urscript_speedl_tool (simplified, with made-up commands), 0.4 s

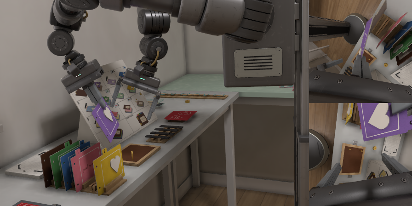R -100 326 1281, -41 91 -7, -91 -41 2, 110. L -181 279 1187, 42 91 4, -90 41 13, 1. Base. Camera 499, -2 24 97, 100 8 0

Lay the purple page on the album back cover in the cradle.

right: speedl(in_tool([0.048, 0.028, -0.090, -0.41, 0.17, -0.47]), a=5)
right: rq_move(0)
left: speedl(in_tool([-0.101, 0.000, 0.013, 0.49, -0.21, -0.46]), a=5)
left: rq_move(255)
set_base([0.000, 0.000, 0.000])
